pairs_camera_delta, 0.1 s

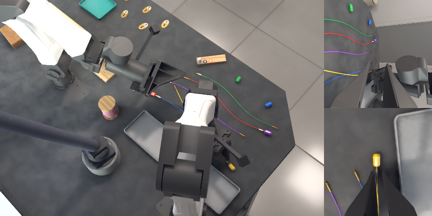R 172 141 1100, 26 57 78, -65 70 -29, 14. L 52 -94 1110, 92 40 8, 9 -1 -100, 27. Camera 1073, -9 -45 -89

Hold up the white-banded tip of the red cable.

R: position x=+0 y=+0 z=+0 | L: position x=+0 y=+0 z=+0
